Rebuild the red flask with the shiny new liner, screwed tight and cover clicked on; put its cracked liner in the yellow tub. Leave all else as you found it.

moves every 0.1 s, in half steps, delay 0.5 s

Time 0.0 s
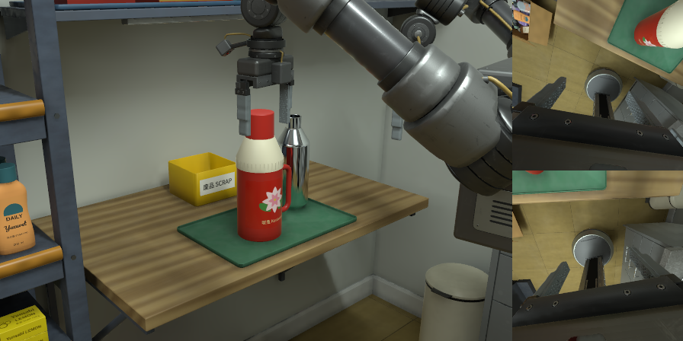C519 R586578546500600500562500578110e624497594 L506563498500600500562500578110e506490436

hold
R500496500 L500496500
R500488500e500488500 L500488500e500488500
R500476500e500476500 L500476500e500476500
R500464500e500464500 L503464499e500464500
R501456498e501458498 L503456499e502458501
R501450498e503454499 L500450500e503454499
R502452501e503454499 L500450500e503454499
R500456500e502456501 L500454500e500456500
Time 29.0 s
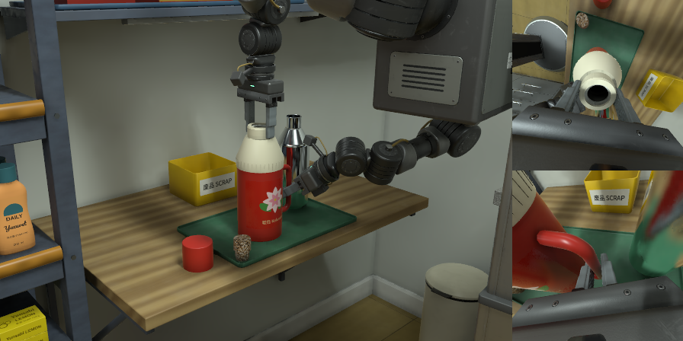C519 R517628579425558533541500591013e627588588 L504583561500600501434499575059e481479513

L500498500501392498500
L500498500501388498500
L500498500499390497500
L500498500502390497500
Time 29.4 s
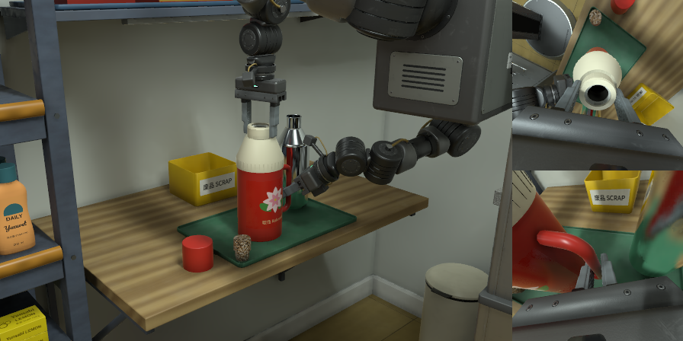C519 R517628579425558533541500591013e627588588 L504583561500600501411499545059e480481513

R500502500502500501500 L502498501502390497500
L502498501502390497500e492508493
L502498501502390497500e498498496
L502498501504390498500e496502495
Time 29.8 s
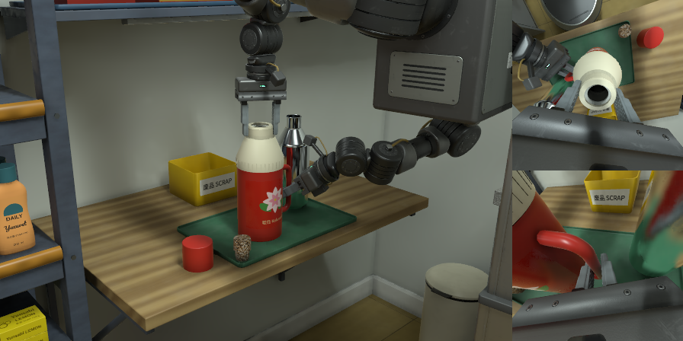C519 R517628579426558533541500591013e627588588 L504583561499600500405499469059e479485512

L500498500504390498500e498498496
L499498502504390498500
L499498502504390498500e498498496
L499498502503390499500e498496496
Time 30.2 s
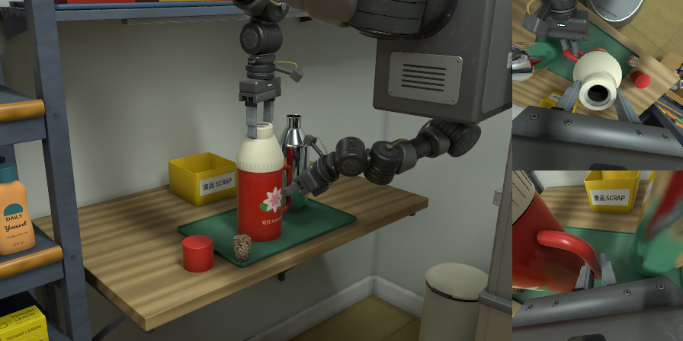C519 R517628579425558533541500591013e627588588 L504582561499600500457499410059e477489512

L500498500503390499500
L500498500503390499500e498498496
L499498502503390499500
L500498500502392501500e499492497
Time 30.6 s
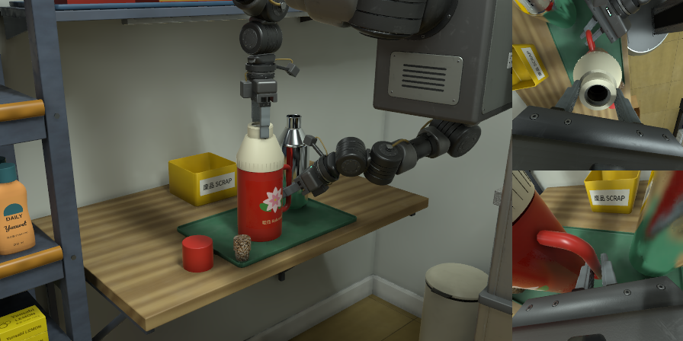C519 R517628579425558533541500591013e627588588 L504582561500600499535499406059e477489512

L500498500500390500500e502496501
L500498500500390500500
L500498500500414500517
L498500499500456500500
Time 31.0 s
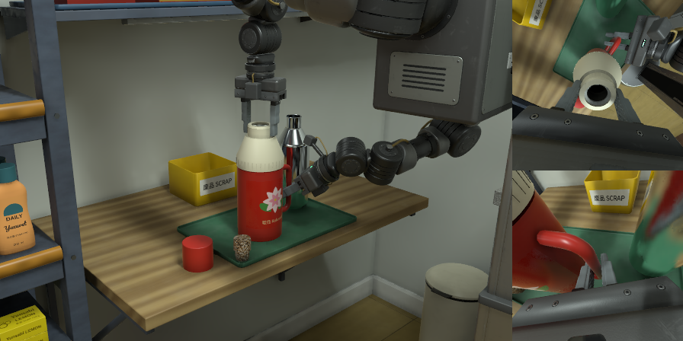C519 R517628579425558533541500591013e627588588 L504582561501600500592499461059e477489511

hold
L500500500
L502500501500524500500e503488502
L500500500500568500500
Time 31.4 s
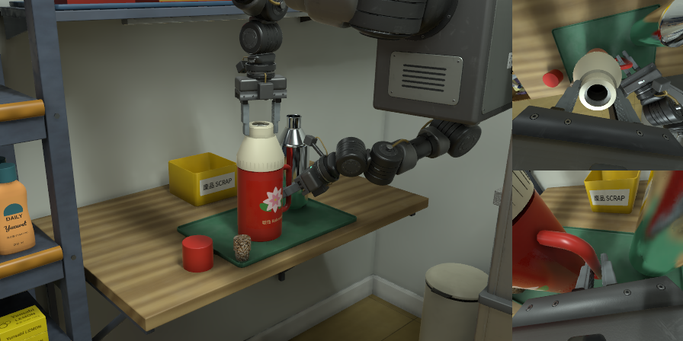C519 R517628579425557533541501591013e627588588 L504582561500600500593500537059e477490511

L500500500500600500500
L500500500500612500500e508476502
L500498500502612501500
L501498498499612502500
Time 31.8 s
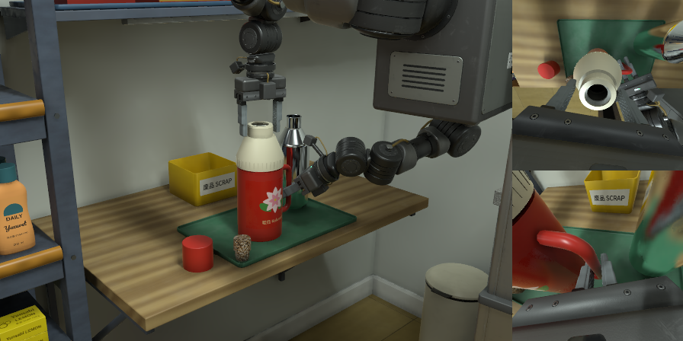C519 R517628579425558533541500591013e627588588 L504582561500600500589500546076e476491511

L500500500499610502500e514474508
L499500502500610500500
L500500500500612500500
L500500500502612501500
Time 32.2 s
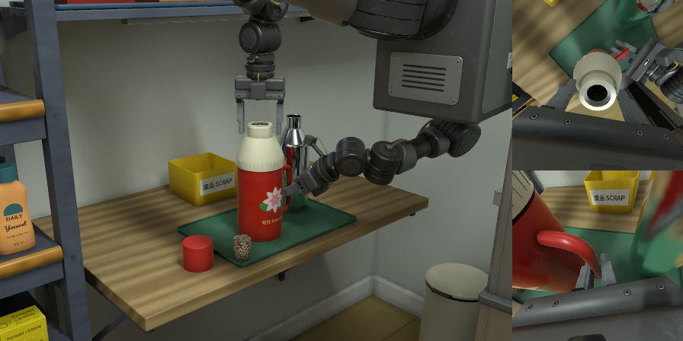C519 R517628579425558533541500591013e627588588 L504582561500600501597500476076e478487512

L500500500502612501500e517474507
L498500499499612502500
L500500500499612502500
L500500500500612500500
